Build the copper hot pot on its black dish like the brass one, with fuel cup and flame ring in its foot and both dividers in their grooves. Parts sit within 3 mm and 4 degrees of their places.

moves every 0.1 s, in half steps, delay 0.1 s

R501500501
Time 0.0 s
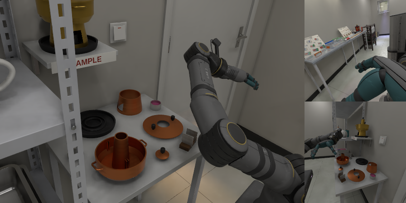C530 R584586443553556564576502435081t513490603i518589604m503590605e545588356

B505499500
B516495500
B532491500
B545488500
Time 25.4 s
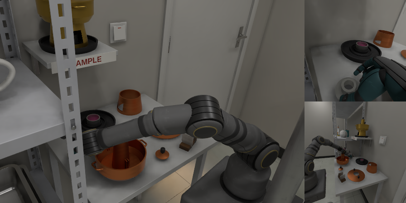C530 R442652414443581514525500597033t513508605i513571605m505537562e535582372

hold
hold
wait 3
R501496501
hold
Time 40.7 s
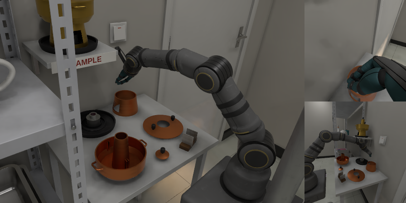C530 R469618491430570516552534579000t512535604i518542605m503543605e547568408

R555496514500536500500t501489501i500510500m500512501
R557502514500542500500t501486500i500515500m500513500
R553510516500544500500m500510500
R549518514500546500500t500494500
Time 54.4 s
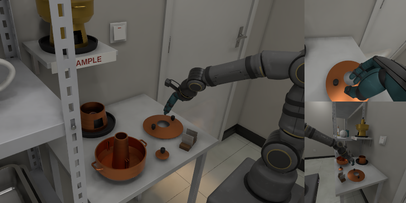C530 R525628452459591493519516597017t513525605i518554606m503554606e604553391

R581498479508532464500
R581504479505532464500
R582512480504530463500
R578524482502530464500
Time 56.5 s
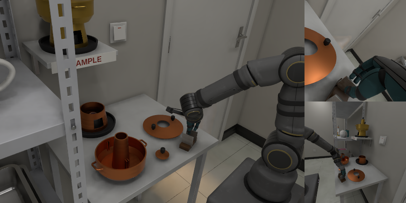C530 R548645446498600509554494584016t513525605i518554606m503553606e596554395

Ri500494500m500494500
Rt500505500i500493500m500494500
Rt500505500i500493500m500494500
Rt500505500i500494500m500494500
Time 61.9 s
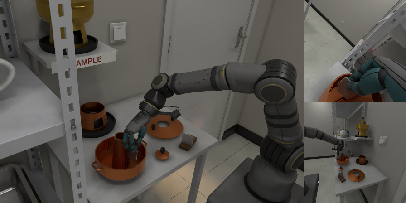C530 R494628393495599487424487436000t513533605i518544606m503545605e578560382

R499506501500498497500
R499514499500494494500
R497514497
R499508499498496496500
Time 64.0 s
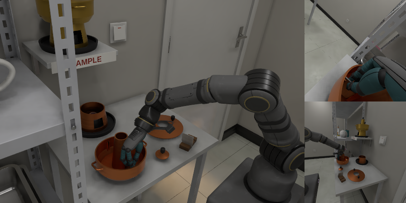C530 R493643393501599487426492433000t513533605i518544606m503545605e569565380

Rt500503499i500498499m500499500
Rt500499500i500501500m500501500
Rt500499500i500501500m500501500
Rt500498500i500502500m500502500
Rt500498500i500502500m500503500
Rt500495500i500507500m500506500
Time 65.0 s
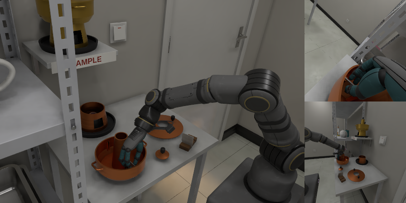C530 R493643393501599487426492433015t513526605i518553606m503553606e569565380

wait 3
R500478503t500499500i500501500m500501500
R500456503
R509430508500498500500
R521418519500496500500
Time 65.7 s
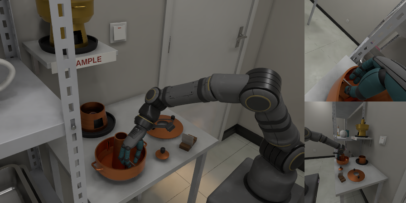C530 R493639393501599487426492433016t513525605i518554606m503554606e572564381

R545420540499494501500e544472520
R568434561497492503500
R588454576497490503500
R597470584496488502500
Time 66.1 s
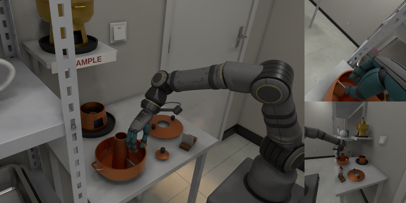C530 R501626400500599487429491430017t513525605i518554606m503554606e580558385

R600482587496486502500
R600492590496486502500e524490530
R601500588496486502500e511496523
R600508587496488502500e497502521
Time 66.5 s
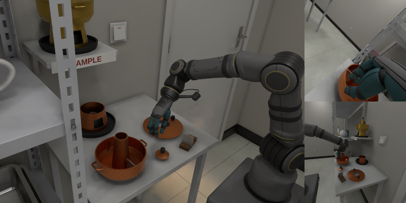C530 R518623414499599485434488425017t513525605i518554606m503554606e586556391

R600518587497488500500e486506522
R598526585499488501500e472512526
R592536580499488501500
R580546569497490500500
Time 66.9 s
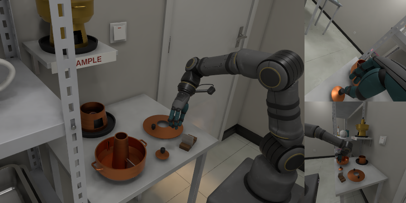C530 R534626429499599483440486421017t513525605i518554606m503554606e583557395

R559554551497492500500
R537554533497494500500
R519540517
hold
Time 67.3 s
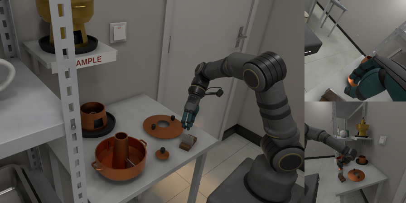C530 R544635437499598481444484419017t513525605i518554606m503554606e576561401

hold
hold
hold
R503518503497500503500
R506536503495500506500
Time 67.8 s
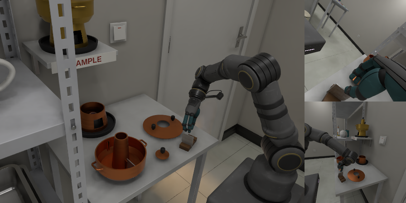C530 R545637437499598481444484419017t513525605i518554606m503554606e575562401

R506546503
R501542501e471520511
R500528500e479514505
R500514500
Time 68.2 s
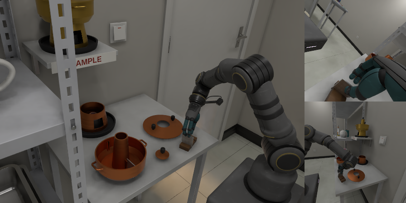C530 R545644437496598479444481419017t513525605i518554606m503554606e570565404

hold
hold
hold
Rt500504500i500495500m500496500
Rt500506500i500492500m500494500
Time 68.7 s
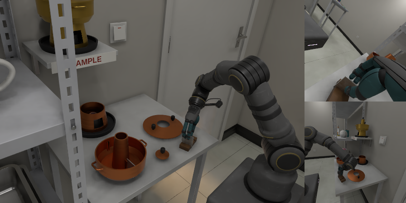C530 R545645437496598479444481419016t513525605i518554606m503554606e570565404

Rm500494500
Rt500505500i500492499m500494499
Rt500505500i500494499m500494499
Rt500505500m500494500
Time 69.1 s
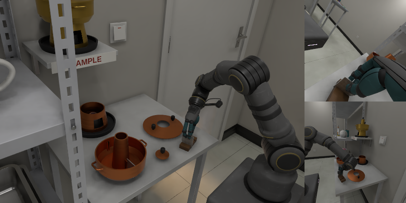C530 R545645437496598479444481419002t513531605i518545606m503546605e570565404

Rt500503499m500500499
Rt500507497i499495498m500499498
Rt501511496i499492497m501498498
Rt501511496
R500496500t501511496i499492497m500496499
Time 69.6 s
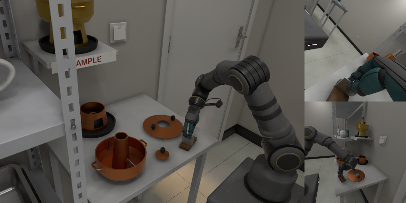C530 R545645437496598479444481419000t513533605i518544606m504545605e570565404

R501482501
R499462504
R484444509500502500500
R462432512501506499500
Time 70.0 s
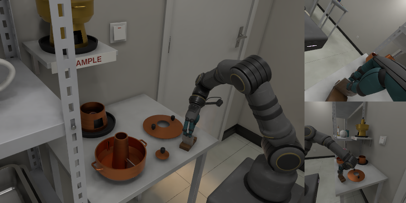C530 R545641437496598479444481419000t513533604i518543606m503545605e573563403

R434430513501508499500
R411432512501510499500e488506492
R394442504501512499500e474514493
R385452496501514499500e470518492
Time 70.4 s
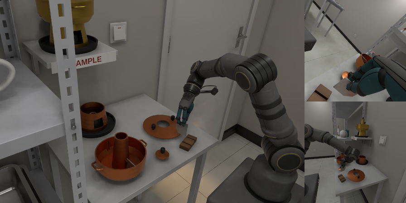C530 R534629440497598480440482422000t513533604i518543606m503545605e572564401

R382460488503514500500e470520492
R380466478503514500500
R381474468503514500500
R382480461501514501500
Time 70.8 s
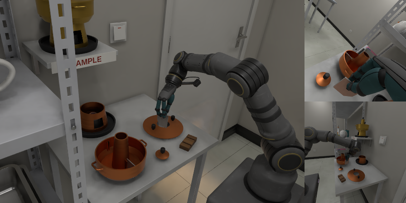C530 R513622437497598482434485426000t513533604i518543606m503545605e567567400

R383490451501514501500
R387496444501514499500e468524479
R392504435501514499500e469526472
R397512429503514500500e469526469
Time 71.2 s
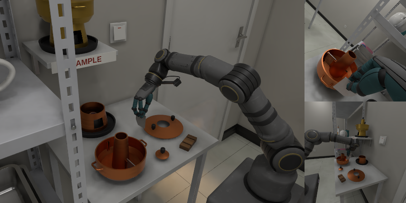C530 R493621429497599484429486431000t513533604i518543606m503545605e561571397

R409522431501514501500
R424528437501512501500
R444534452
R461534465500506500500
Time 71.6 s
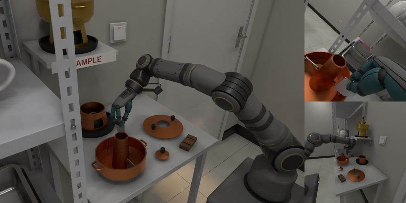C530 R478624417496599485424487437000t513533604i518543606m503545605e557575393

R478526483
hold
hold
R501500501501500501500
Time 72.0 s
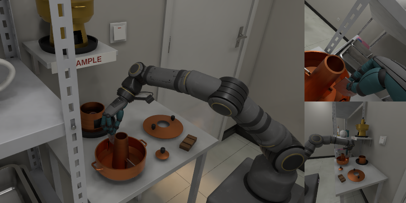C530 R474628414496599485422487438000t513533604i518543606m503545605e556577392

hold
hold
R500504500504498496500
R500510500507494493500
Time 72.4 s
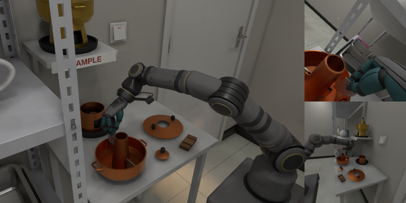C530 R474629414496599486423488438000t513533604i518543606m503545605e556577392

R500510500507494493500
R499506501
hold
hold
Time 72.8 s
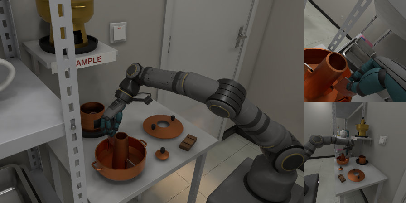C530 R474630414500599489424493435000t513533604i518543606m503545605e554578392

R501498501
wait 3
R501498501
hold
hold
R503512503
R504528501
R504544501499500501500
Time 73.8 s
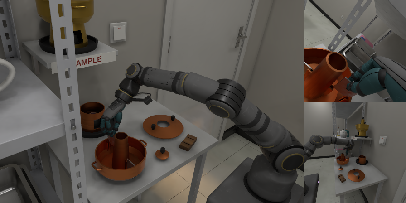C530 R474631414500599489424493436000t513533604i518543606m503545605e554579392

R503550500e490514493
R501548501499500501500
R500540503499500501500
R503530503
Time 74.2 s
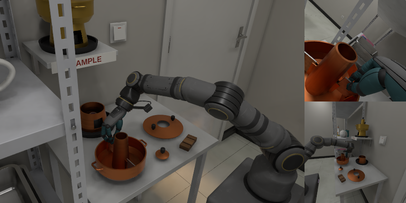C530 R474639413499599488424492435000t513533604i518543606m503545605e553581391

R503520503
R501510501
hold
hold
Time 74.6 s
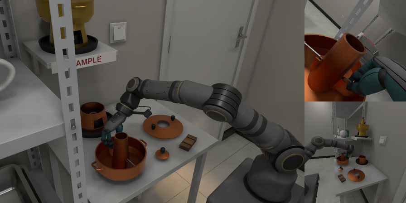C530 R474643413499599488424491436000t513533604i518544606m503545605e552581391

hold
Rt501508497i500494497
Rt500503499i500498499m500499499
Rt500499500i500501500m500501500
Rt500499500i499501500m500502500
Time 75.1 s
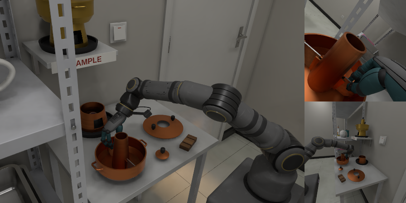C530 R474643414499599488424491436000t512532605i518544606m503545605e552581391

Rt500498500i500502500m500502500
Rt500498500i500502500m500503500
Rt500495500i500507500m500506500
R501500501t500495500i500508500m500506500
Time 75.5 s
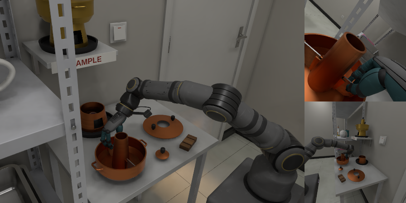C530 R474643414499599488424491436007t512529605i518548606m503549605e552581391

Ri500506500
hold
hold
hold
R501476501t500498500i500502500m501502500
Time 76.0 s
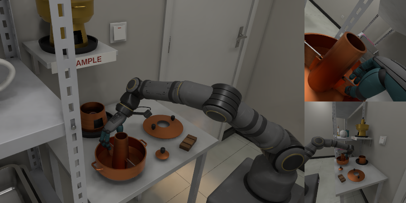C530 R474643414499599488424491436015t512526605i518553606m503553605e552581391

R503454503t500492500i500507500m501508500
R504434504499510499500t500492500i500508500
R509432508497522497500m500506500
R519438515494534495500
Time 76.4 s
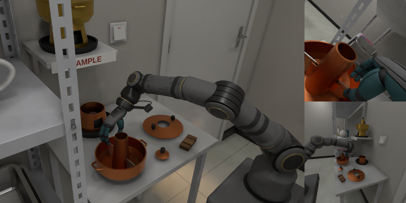C530 R475634414499599487421491439030t512518605i518561606m504561605e555578391

R529450521493540493500e533462478
R538462529491544492500e536462475
R543470530491546492500e537464477
R544478532491546492500
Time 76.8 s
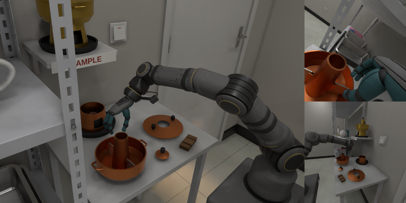C530 R480627418499599483408492462032t512517604i518562606m504562605e561571387

R544484534491546492500
R544488534490546493500
R544490534490546493500
R544492534488546495500
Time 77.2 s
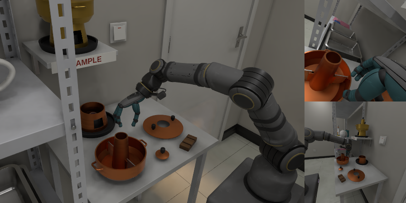C530 R488625423497597477401495489032t512517604i518562606m504562605e568565385

R543494536488546495500
R542496535490546496500e533482487
R542496535490546496500e532484486
R540498533489546498500e532484486
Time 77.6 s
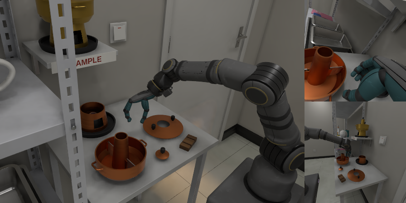C530 R495624429493596472401497516032t512517604i518562606m504562605e574562383

R542498535489546498500e531484490
R542500535487546499500e531486490
R540500533489546501500
R540500533489546501500
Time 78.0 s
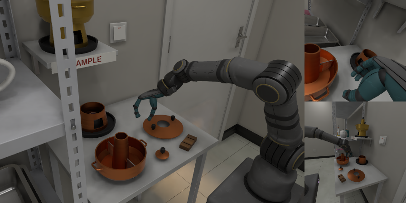C530 R502624434485594468410500543032t512517604i518562606m504562605e580559381

R540500533489546501500
R540502533489546503500
R539502535489546503500
R537504533489546503500e500508467
